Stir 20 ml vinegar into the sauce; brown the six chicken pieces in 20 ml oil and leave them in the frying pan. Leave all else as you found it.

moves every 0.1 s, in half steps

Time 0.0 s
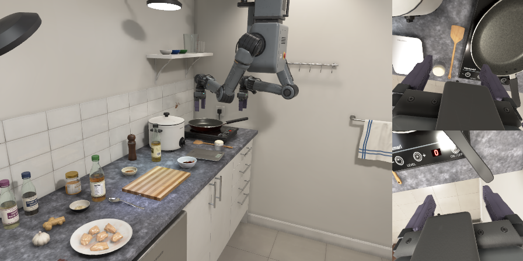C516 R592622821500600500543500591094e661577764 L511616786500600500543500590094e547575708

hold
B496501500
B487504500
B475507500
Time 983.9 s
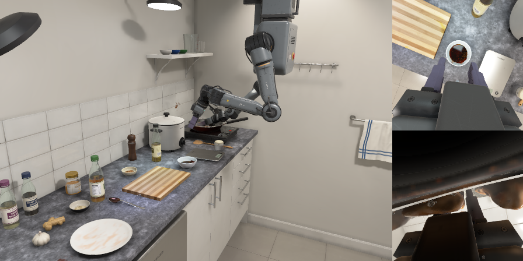C516 R510657836418542539454491412039e620575797 L497614667459591508520500598046e599584634

hold
hold
hold
hold
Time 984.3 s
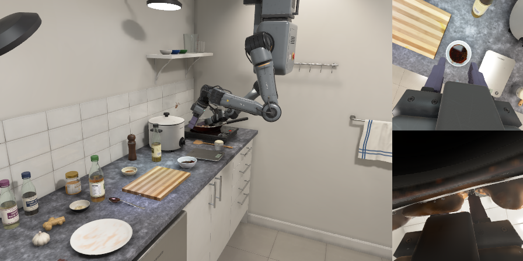C516 R510657836418542539454491412040e620575797 L497614667459591508520500598046e599584633

hold
hold
R500500500500500500506
hold
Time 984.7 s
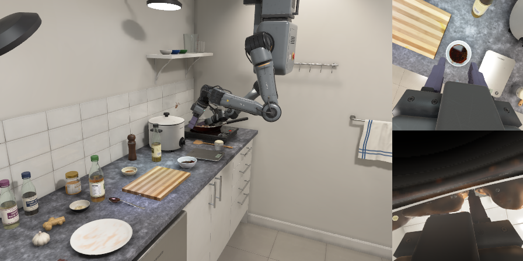C516 R510657836418542539454491412040e620575797 L497614667459591508520500598046e599584633

hold
hold
hold
R504486498
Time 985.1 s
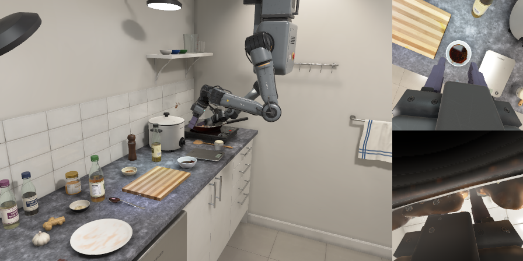C516 R510657836418542539454491412046e620575797 L497614667459591508520500598046e599584633

R510462494
R516450495486510504500
R519450495466522511500
R516466493448536519500
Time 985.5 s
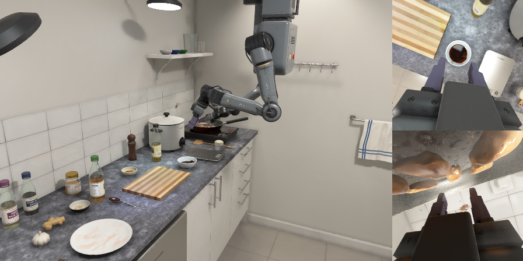C516 R513647835420544540447479418046e630573802 L497614667459591508520500598046e599584634

R514488496432546523500
R509502496423552526500
R508502498421554526500
R509504496422556527500
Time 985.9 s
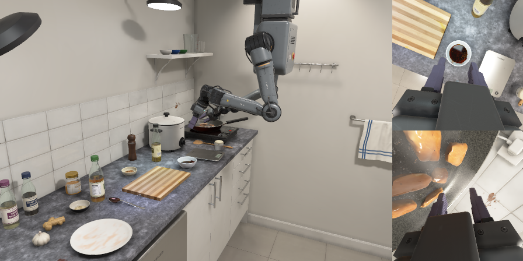C516 R515646834426553542433433467046e635577796 L497614667459591508520500598046e599584634

R511504497427560528500e504528440
R512504495429564529500
R512504495429564529500
R511502497431566528500
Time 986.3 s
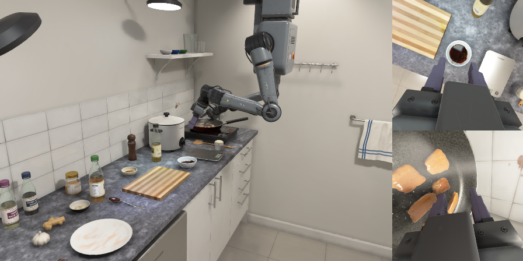C516 R518647833434562543452422539046e635583782 L497614666459591508520500598046e599584633

R511502497431566528500
R510504494433568529500
R511502497439572527500
R509502496444570526500
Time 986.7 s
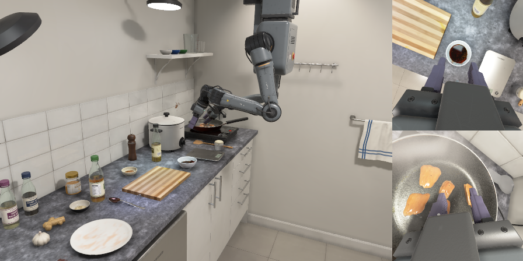C516 R520648832443570542502450586046e629586767 L497614667459591508520500598046e599584633

R507502495450564524500
R506502497460552519500
R504502498470536513500e466498462
R503500499483522506500
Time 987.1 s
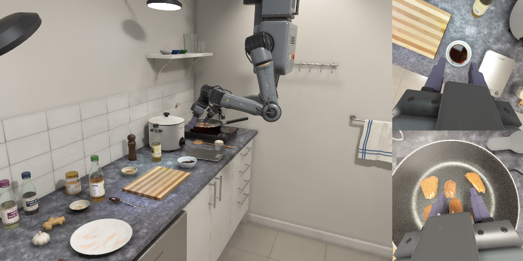C516 R522648831449576540543482589046e620587755 L497614667459591508520500598046e599584633

hold
hold
R502502501500500500500
hold
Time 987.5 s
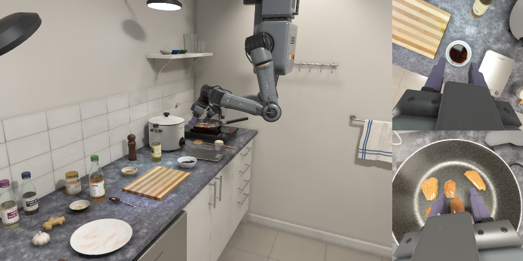C516 R522648831450577540546485587046e619586754 L497614667459591508520500598046e599584634

R500500500
hold
R504494498496500495540
R513482493487500486540
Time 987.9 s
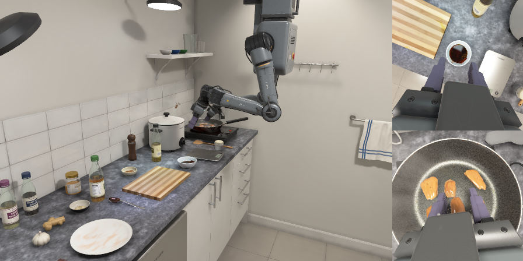C516 R522648831451578539546486587046e619586755 L497614667459591508520500598046e599584634

R519468490479498477540
R526460487474498469540
R529454484470500464540
R530450483469500462540
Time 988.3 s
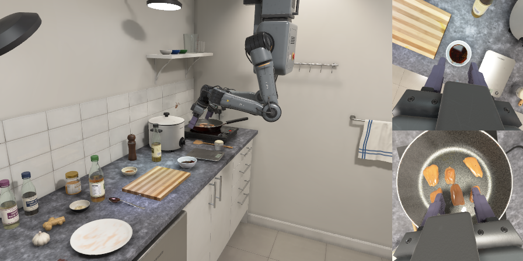C516 R528639828469592523543493590062e616586760 L497614667459591508520500598046e599584634

R528454483471500465532
R524462486475500472500
R518474489481500480500
hold
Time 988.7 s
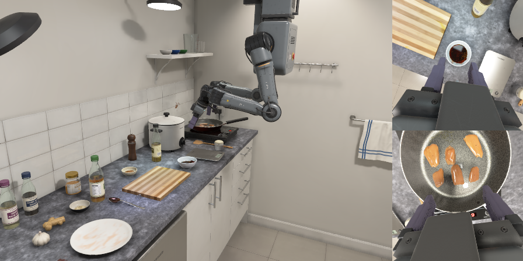C516 R533631825487599506543500590094e611584768 L497614667459591508520500598046e599584634

R503498499
hold
hold
hold
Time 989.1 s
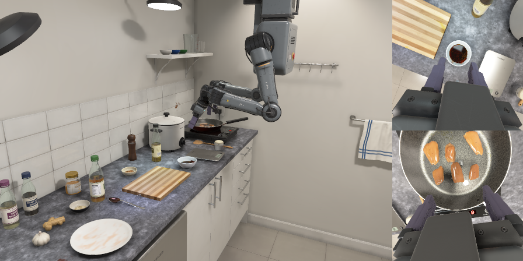C516 R533631825490599504543500590094e611584768 L497614667459591508520500598046e599584634

hold
hold
hold
hold
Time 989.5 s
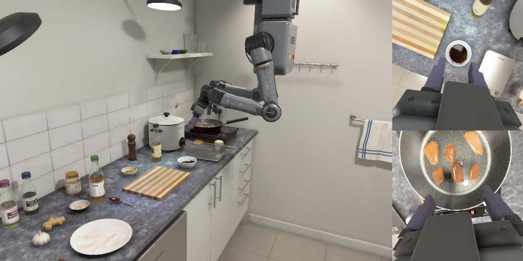C516 R533631825490599504543500590094e611584768 L497614667459591508520500598046e599584634

hold
hold
hold
hold
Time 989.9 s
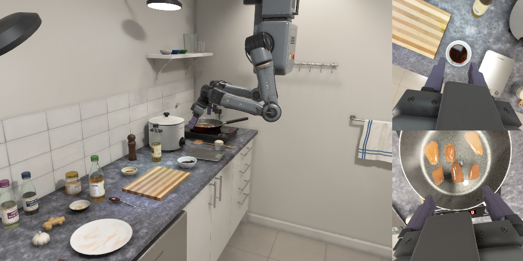C516 R533631825490599504543500590094e611584768 L497614667459591508520500598046e599584634

hold
hold
hold
hold
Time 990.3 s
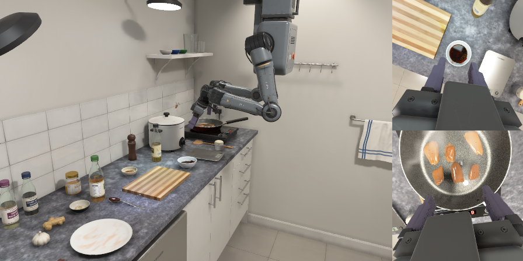C516 R533631825490599504543500590094e611584768 L497614667459591508520500598046e599584634

hold
hold
hold
hold
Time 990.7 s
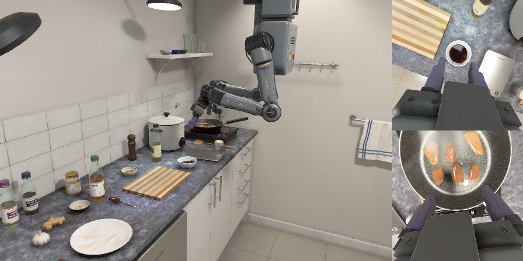C516 R533631825490599504543500590094e611584768 L497614667459591508520500598046e599584634

hold
hold
hold
hold
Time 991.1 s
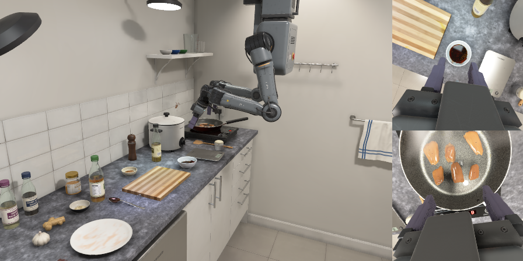C516 R533631825490599504543500590094e611584768 L497614667459591508520500598046e599584634

hold
hold
hold
hold
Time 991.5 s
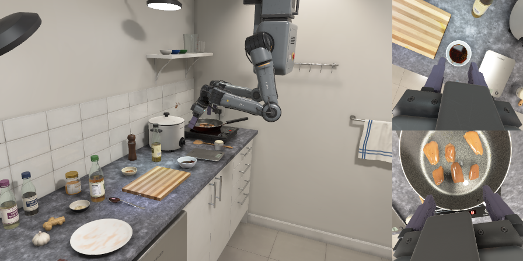C516 R533631825490599504543500590094e611584768 L497614667459591508520500598046e599584634

hold
hold
hold
hold
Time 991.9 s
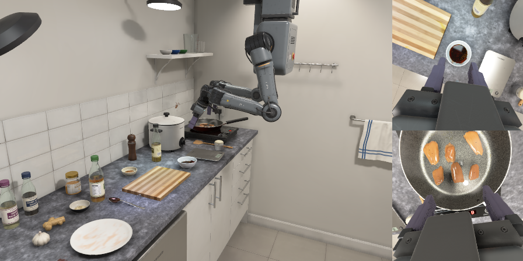C516 R533631825490599504543500590094e611584768 L497614667459591508520500598046e599584634

hold
hold
hold
hold
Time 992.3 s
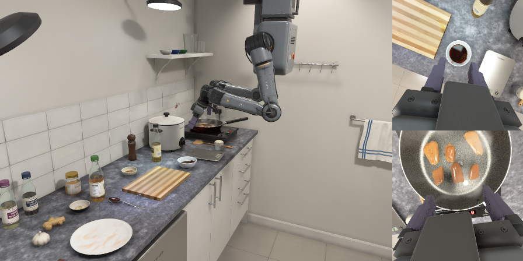C516 R533631825490599504543500590094e611584768 L497614667459591508520500598046e599584634

hold
hold
hold
hold
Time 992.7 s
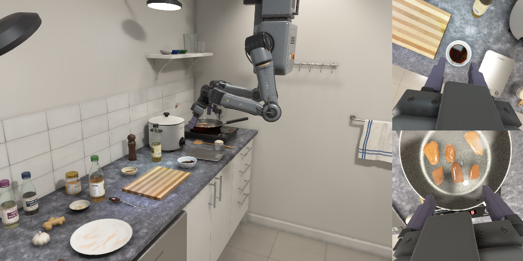C516 R533631825490599504543500590094e611584768 L497614667459591508520500598046e599584634

hold
hold
hold
hold
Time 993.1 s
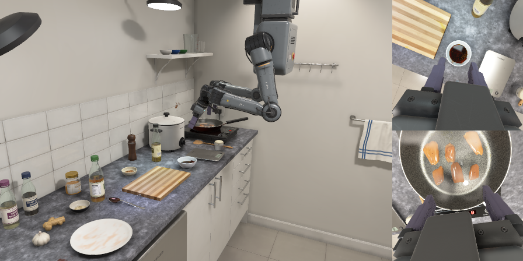C516 R533631825490599504543500590094e611584768 L497614667459591508520500598046e599584634

hold
hold
hold
hold
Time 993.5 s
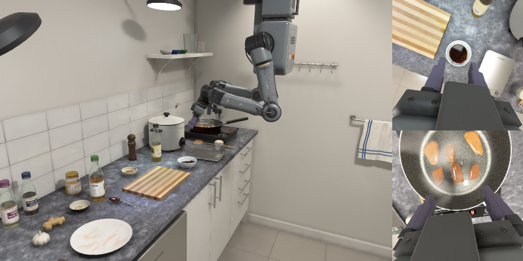C516 R533631825490599504543500590094e611584768 L497614667459591508520500598046e599584634

hold
hold
hold
hold
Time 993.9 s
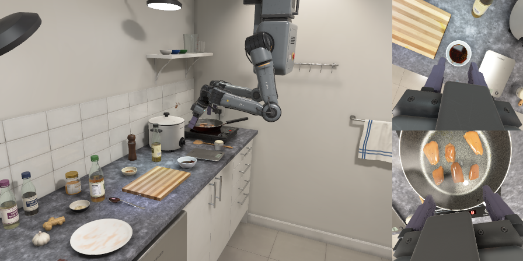C516 R533631825490599504543500590094e611584768 L497614667459591508520500598046e599584634

hold
hold
hold
hold
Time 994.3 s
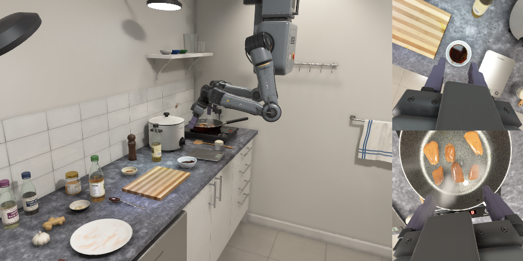C516 R533631825490599504543500590094e611584768 L497614667459591508520500598046e599584634

hold
hold
hold
hold
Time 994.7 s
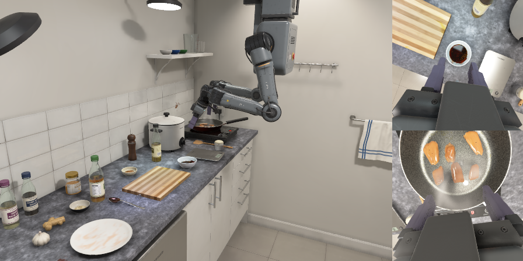C516 R533631825490599504543500590094e611584768 L497614667459591508520500598046e599584634

hold
hold
hold
hold
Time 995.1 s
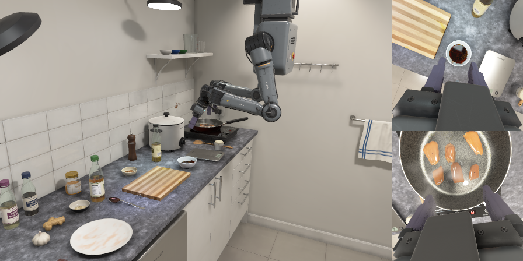C516 R533631825490599504543500590094e611584768 L497614667459591508520500598046e599584634

hold
hold
hold
hold
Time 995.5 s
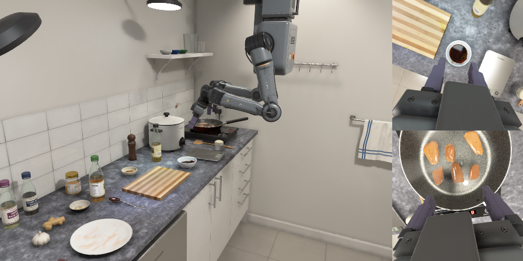C516 R533631825490599504543500590094e611584768 L497614667459591508520500598046e599584634

hold
hold
hold
hold
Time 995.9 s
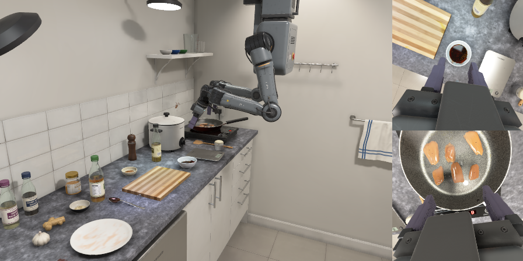C516 R533631825490599504543500590094e611584768 L497614667459591508520500598046e599584634

hold
hold
hold
hold
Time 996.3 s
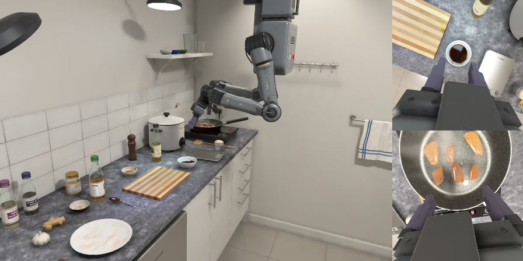C516 R533631825490599504543500590094e611584768 L497614667459591508520500598046e599584634

hold
hold
hold
hold
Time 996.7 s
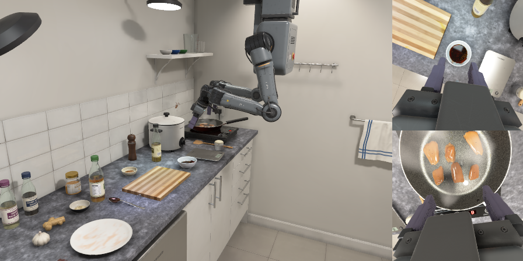C516 R533631825490599504543500590094e611584768 L497614667459591508520500598046e599584634

hold
hold
hold
hold
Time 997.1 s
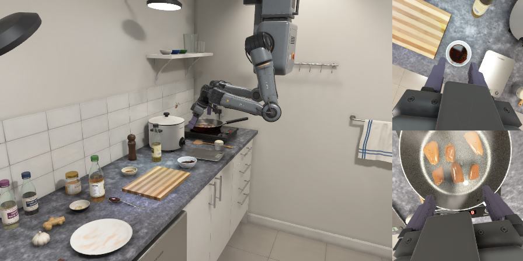C516 R533631825490599504543500590094e611584768 L497614667459591508520500598046e599584634

hold
hold
hold
hold
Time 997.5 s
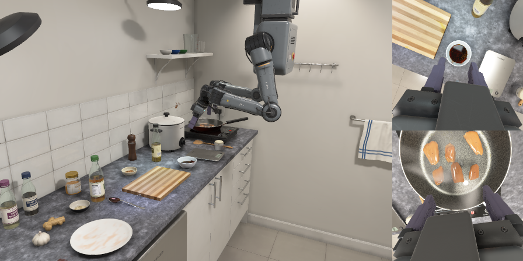C516 R533631825490599504543500590094e611584768 L497614667459591508520500598046e599584634

hold
hold
hold
hold
